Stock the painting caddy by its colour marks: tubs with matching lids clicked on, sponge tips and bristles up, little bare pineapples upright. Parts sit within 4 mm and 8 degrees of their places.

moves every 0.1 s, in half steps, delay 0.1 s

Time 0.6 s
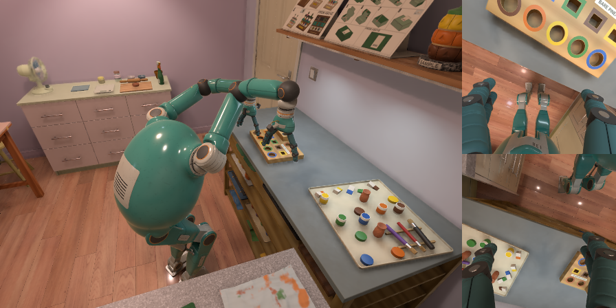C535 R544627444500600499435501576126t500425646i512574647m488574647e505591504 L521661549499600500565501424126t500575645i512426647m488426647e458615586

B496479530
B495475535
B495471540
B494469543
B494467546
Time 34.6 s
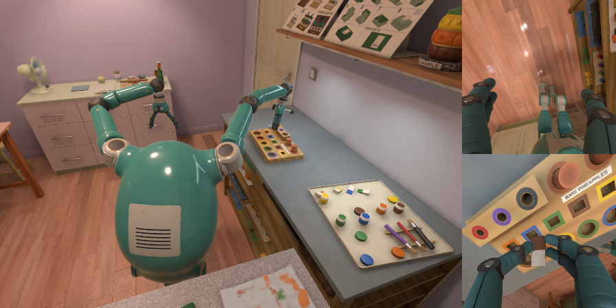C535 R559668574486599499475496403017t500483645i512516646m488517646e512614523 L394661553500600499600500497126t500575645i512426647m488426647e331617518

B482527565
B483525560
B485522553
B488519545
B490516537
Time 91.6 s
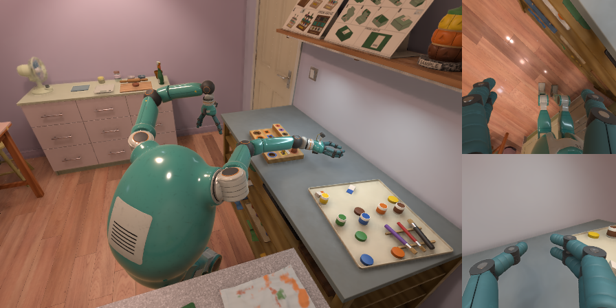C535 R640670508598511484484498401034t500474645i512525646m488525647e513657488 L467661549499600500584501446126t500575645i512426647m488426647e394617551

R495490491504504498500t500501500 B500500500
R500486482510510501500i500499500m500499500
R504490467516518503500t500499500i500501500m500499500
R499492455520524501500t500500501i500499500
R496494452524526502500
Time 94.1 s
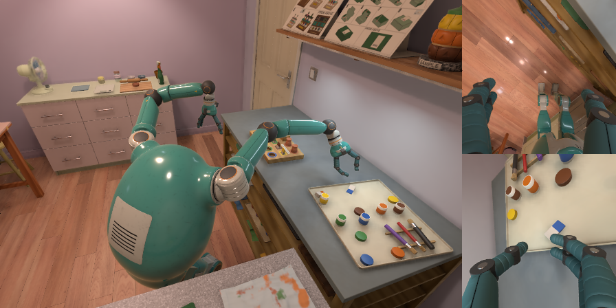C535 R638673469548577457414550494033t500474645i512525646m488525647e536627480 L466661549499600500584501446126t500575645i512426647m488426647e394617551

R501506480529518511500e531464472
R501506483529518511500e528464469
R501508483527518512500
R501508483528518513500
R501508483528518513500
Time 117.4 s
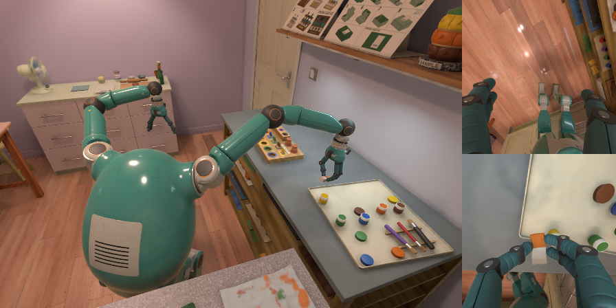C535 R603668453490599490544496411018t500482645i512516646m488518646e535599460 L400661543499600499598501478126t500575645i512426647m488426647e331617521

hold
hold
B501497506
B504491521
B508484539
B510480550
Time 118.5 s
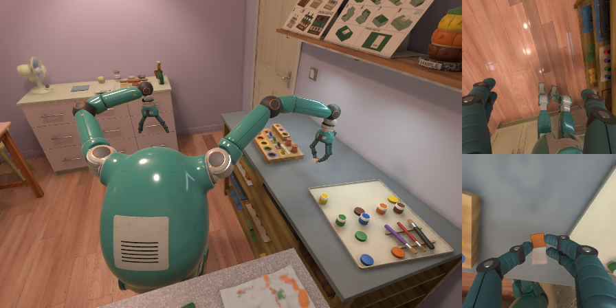C535 R605669490491599488560496420018t500482645i512516646m488518646e536599484 L389661542499600499600501496126t500575645i512426647m488426647e325617507

hold
hold
hold
hold
hold
R493488512501500496500e484496516
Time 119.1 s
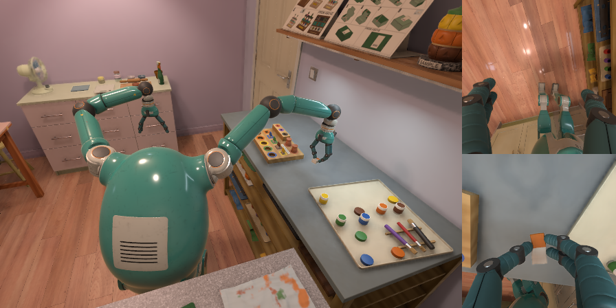C535 R605669489491599489559496420018t500482645i512516646m488518646e536599483 L389661542499600499600501496126t500575645i512426647m488426647e325617508

R485478527502502491500e464492530
R472474552504502483500
R460476573505504475500
R452480585506504471500
R451484590507504470500
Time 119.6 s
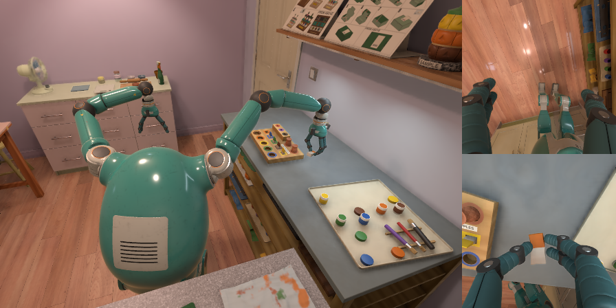C535 R599664500504600492557491418018t500482645i512516646m488518646e524595492 L389661542499600499600501496126t500575645i512426647m488426647e325617508

R453488588508506468500
R454492584510506466500
R455496579510504466500
R455496579511504468500
R458498579511504468500
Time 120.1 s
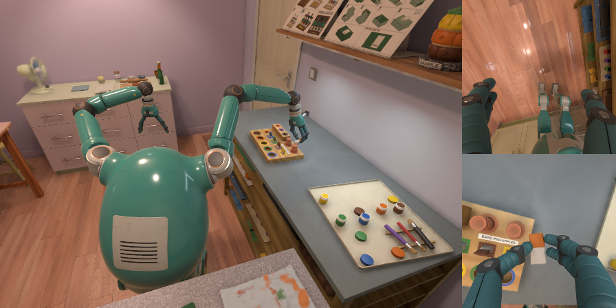C535 R587660524534594499549481415018t500482645i512516646m488518646e496595504 L389661542499600499600501496126t500575645i512426647m488426647e325617508

R459502578510504466500
R459504578513504466500
R459504575513504466500
R460504573511504468500
R460506576511504468500
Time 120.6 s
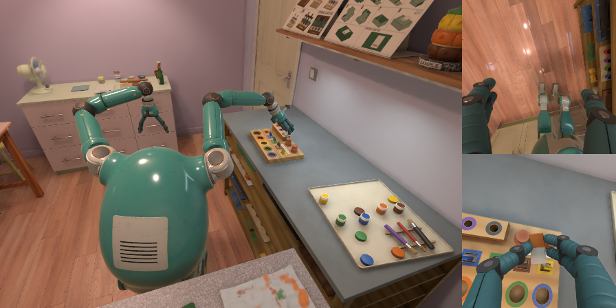C535 R576660545562578506539477411018t500482645i512516646m488518646e472608511 L389661542499600499600501496126t500575645i512426647m488426647e325617508

R459510578513504466500
R458512579513502466500
R458514582514502467500
R458518582514502467500
R458526585514502467500
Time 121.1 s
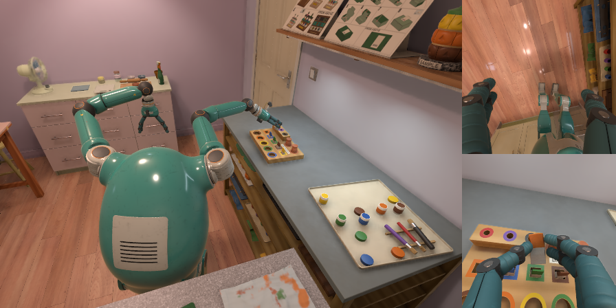C535 R565662567583554512528477407018t500482645i512516646m488518646e458633514 L388661542499600499600501496126t500575645i512426647m488426647e325617508

R457534586513502469500
R460544579513500472500
R467552568512500473500
R478552542508500481500
R489544519506500489500
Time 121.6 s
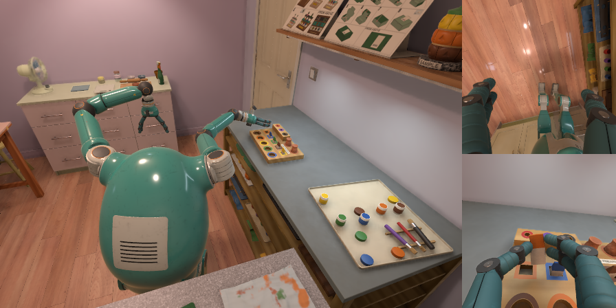C535 R554672589595527516521480404018t500482645i512516646m488518646e463659514 L388661542499600499600501496126t500575645i512426647m488426647e325617508

R496522507
R500506503501498498500
hold
hold
R500502500500502500500
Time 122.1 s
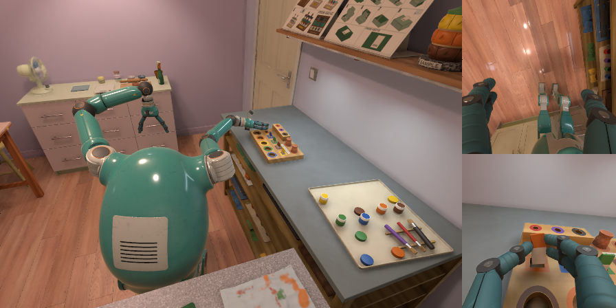C535 R553677592596521517521482404018t500482645i512516646m488518646e466664514 L389661542499600499600501496126t500575645i512426647m488426647e325617508

R499506502500504500500
R502510501
R506512502
R509510502
R507508501
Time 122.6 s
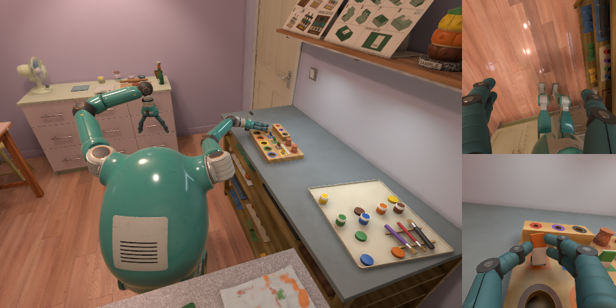C535 R553679592596521515519482404018t500482645i512516646m488518646e469664514 L389661542499600499600501496126t500575645i512426647m488426647e325617508

R506510502
R505510504
R502506501507502501500
R500504497513502503500
R499506494517500504500
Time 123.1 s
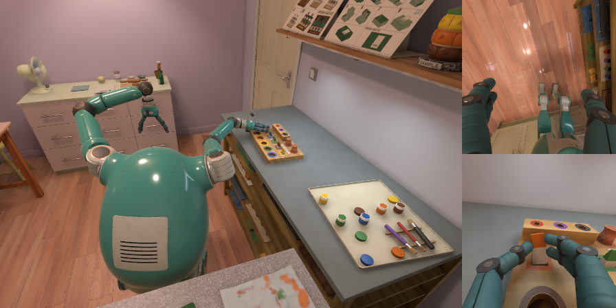C535 R555682593597521515519484403018t500482645i512516646m488518646e471665514 L389661542499600499600501496126t500575645i512426647m488426647e325617508

R501508493517500504500
R501510496515500504500
R500506497510500503500
R493504496
R488502495
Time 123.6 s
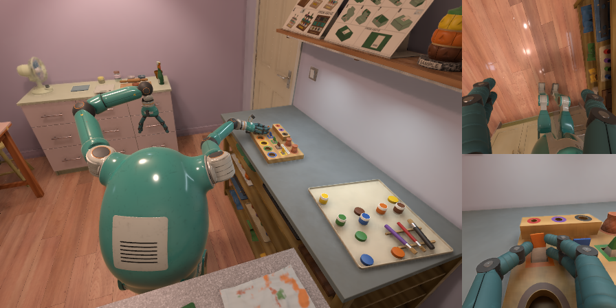C535 R555683592596523518519498402018t500482645i512516646m488518646e468667513 L389661542499600499600501496126t500575645i512426647m488426647e325617508

R493500496
hold
hold
R499500502
Rt500499500i500501500m500501500
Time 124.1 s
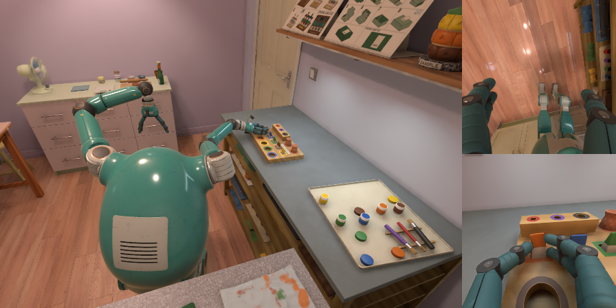C535 R553684591596523518519498402018t500482645i512516646m488518646e466668513 L389661542499600499600501496126t500575645i512426647m488426647e325617508

Rt500495500i500506500m500504500
Rt500492500i500509500m500506500
Rm500506500
hold
R498498499
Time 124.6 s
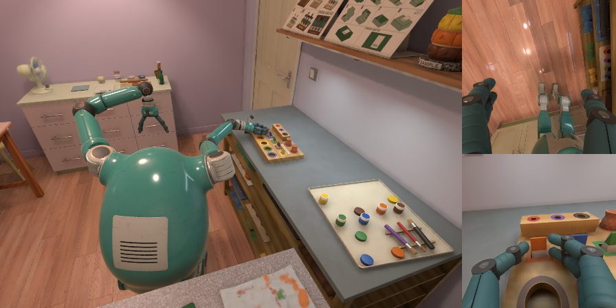C535 R553684591596523518519498402031t500475645i512523647m488523646e466668513 L389661542499600499600501496126t500575645i512426647m488426647e325617508

R487492497
R475482495
R480458496
R491440498
R498442499
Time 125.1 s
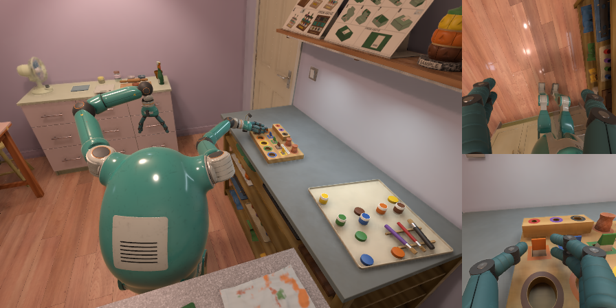C535 R550679591596523518519498402034t500474645i512525647m488525646e462666512 L388661542499600499600501496126t500575645i512426647m488426647e325617508

R500456500
R500474500
hold
hold
hold
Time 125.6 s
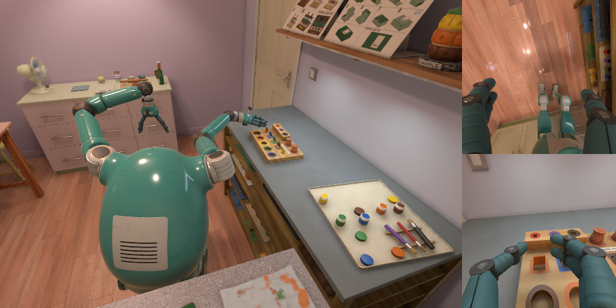C535 R549669590596523518519498402034t500474645i512525647m488525646e460661513 L389661542499600499600501496126t500575645i512426647m488426647e325617508

B501499497
B503496489
B507492477
B510487465
B513482454
B516478444
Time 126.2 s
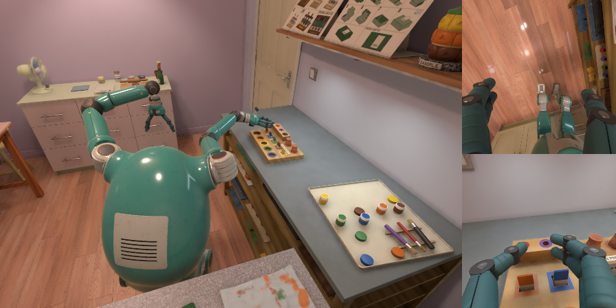C535 R563669584597522512512498401034t500474645i512525647m488525646e469661513 L400661547500600499599500489126t500575645i512426647m488426647e334617516

B518475436
B519473431
B520472427
B520471425
B520471424
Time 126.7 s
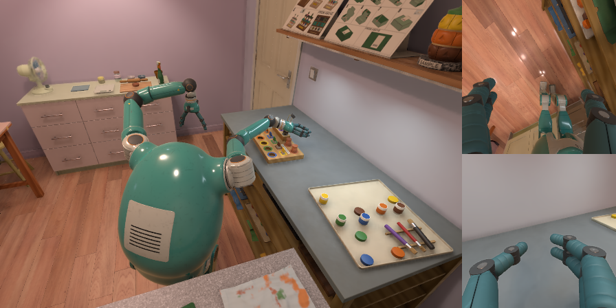C535 R615669554597523488488498401034t500474645i512525647m488525646e506661507 L447661557499600499594501465126t500575645i512426647m488426647e376617544

B520471426
B519473430
B517476437
R497498500501500498500 B515479445
B513482454
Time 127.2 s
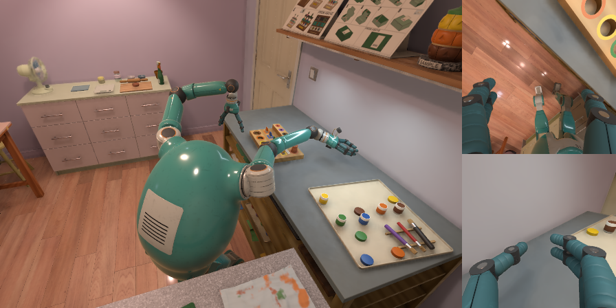C535 R661669506590523462461498408034t500474645i512525647m488525646e544661491 L501661555499600500581501441126t500575645i512426647m488426647e428617561

B510486464
B507491475
B503496487
hold
hold
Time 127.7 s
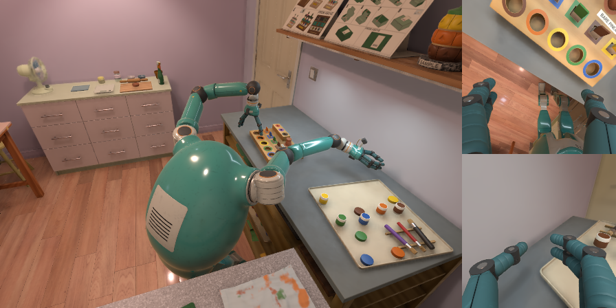C535 R677669480585523452450499413034t500474645i512525647m488525646e559661480 L524661549499600500573501432126t500575645i512426647m488426647e453617564

hold
hold
hold
hold
R500498497i500499500
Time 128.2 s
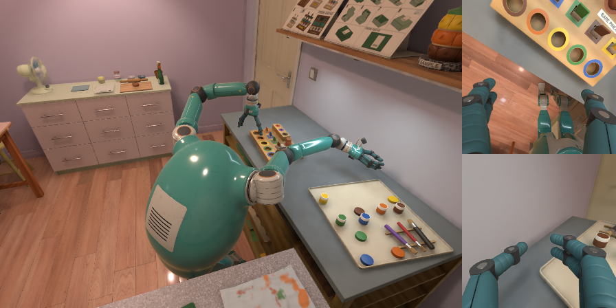C535 R677669481585522452451499413034t500474645i512525647m488525646e558661480 L523661549499600500573501432126t500575645i512426647m488426647e452617564

R497490487505500504500t500504500i500495500m500496500
R495480472512500507500
R488476449521502512500t500504500i500495500m500496500
R485480430526502516500t500504500m500496500
R483484423529504519500t500501500m500499500
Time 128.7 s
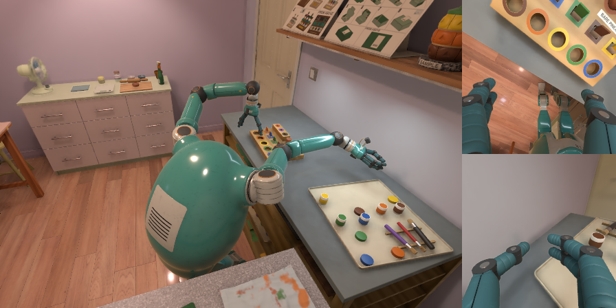C535 R675666474583531453450504414027t500477645i512520647m488522646e555656482 L523661549499600500573501432126t500575645i512426647m488426647e452617564

R483492426527504520500t500502500m500498500
R486494429527506520500i500498500m500499500
R487496432529506521500i500499500
R488496433529506521500i500499500
R487498434529508521500i500501500m500499500
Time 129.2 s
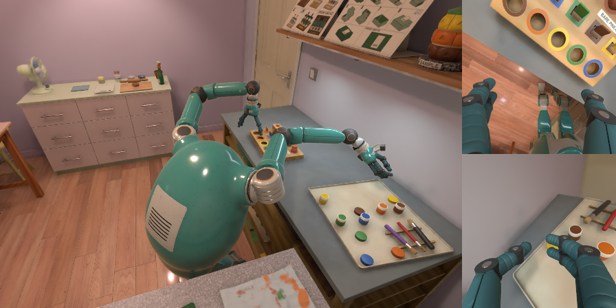C535 R671664454573557462444517419021t500480645i512518646m488519646e554635484 L523661549499600500573501432126t500575645i512426647m488426647e452617564

R487500437528508523500
R489500439526508522500
R490500440526510522500e541428456
R490502440528510523500e545438452
R489502439526510525500e549448447
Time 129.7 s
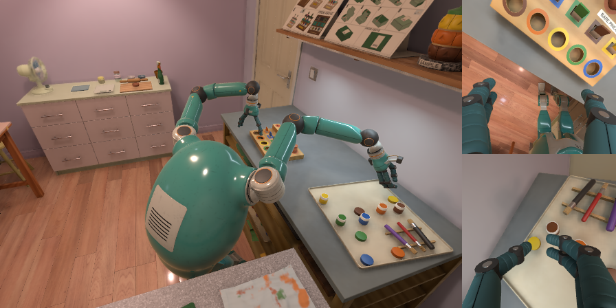C535 R667664437557579475434525429021t500480645i512519647m488519646e563614475 L523661549499600500573501432126t500575645i512426647m488426647e452617564

R490504437525510523500
R490504440525512523500
R489508439524512525500
R490508437522512524500
R491510435521512525500
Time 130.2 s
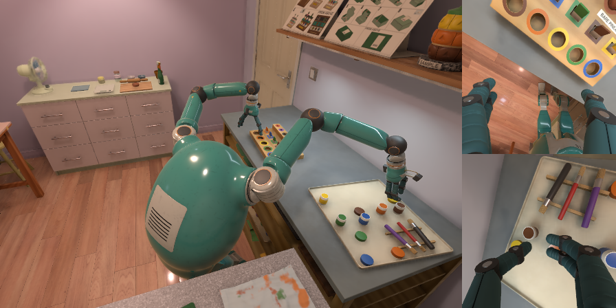C535 R664666421535593492422525443021t500480645i512519647m488519646e577603460 L523661549499600500573501432126t500575645i512426647m488426647e452617564

R490512434522512526500
R488514433522512526500
R489518431521512525500
R488524430519512527500
R488534430518512528500
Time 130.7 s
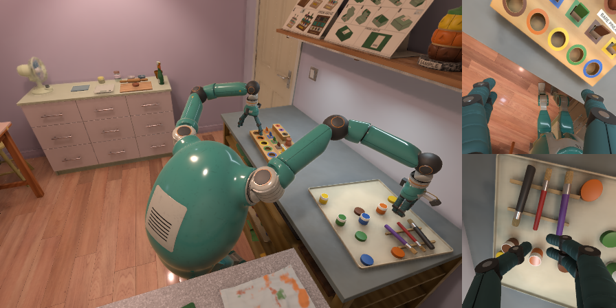C535 R660670403512599509411515457021t500480645i512519647m488519646e591601438 L523661549499600500573501432126t500575645i512426647m488426647e452617564

R490542434515512526500
R493542452513508519500
R496538476510506513500
R499522492
hold
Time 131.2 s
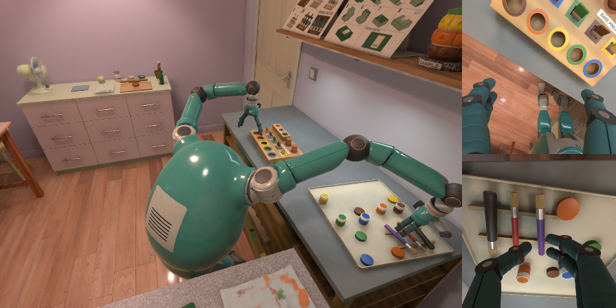C535 R657680389492597523406500467021t500480645i512519647m488519646e601610419 L523661549499600500573501432126t500575645i512426647m488426647e452617564

hold
hold
R497516500
R497530500
R497532500
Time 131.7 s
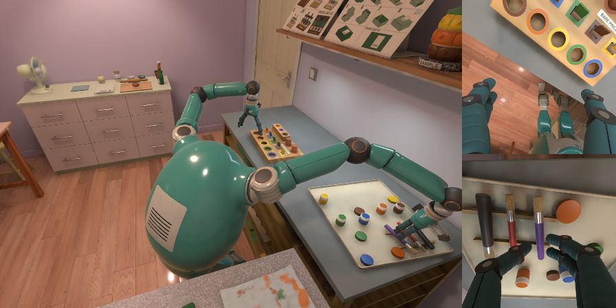C535 R656684388492597523406500467021t500480645i512519647m488519646e602611419 L523661549499600500573501432126t500575645i512426647m488426647e452617564

R500526500
R500522500
R500522500
R500514500
hold
